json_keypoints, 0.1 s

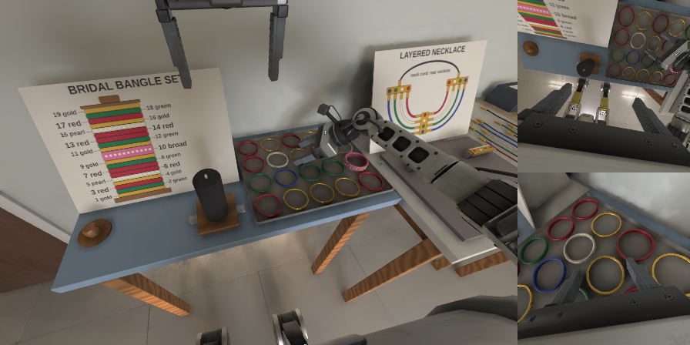R 554 -241 20, 35 61 -71, 86 -50 0, 79. L 402 -34 341, 0 0 -100, 0 -100 0, 110. Base. Head -11 48. Camera 117 -16 452, 65 -13 -75, -20 -98 0
{"right": {"points": [511.8, -314.9, 104.6, 511.6, -216.6, 19.8, 597.2, -266.3, 19.8]}, "left": {"points": [402.0, -33.7, 461.0, 402.1, -98.7, 341.0, 402.1, 31.3, 340.9]}, "base": [0.0, 0.0, 0.000], "head": [-0.199, 0.842]}

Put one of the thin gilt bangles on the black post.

{"right": {"points": [510.4, -316.6, 104.6, 517.5, -222.6, 19.8, 588.5, -263.8, 19.8]}, "left": {"points": [398.7, -4.5, 457.9, 398.8, -49.5, 338.0, 398.8, 40.5, 337.9]}}
